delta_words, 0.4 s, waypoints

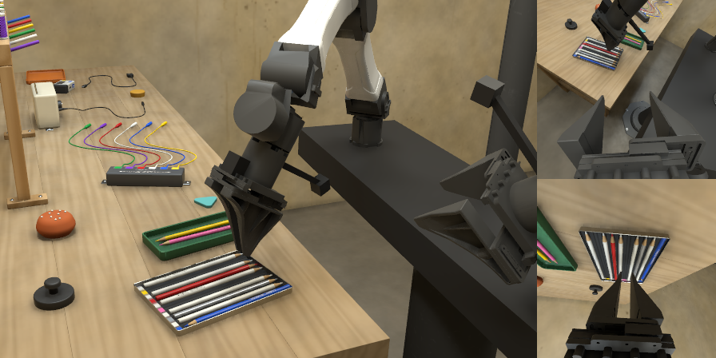R -25 428 788, -44 84 -31, 57 -1 -82, 15. L 202 297 663, -56 60 57, 55 -25 80, 75. Camera 489, 1 38 92, 100 -2 0

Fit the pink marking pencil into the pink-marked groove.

R left 45 down 13 away 140 cw 3 L right 0
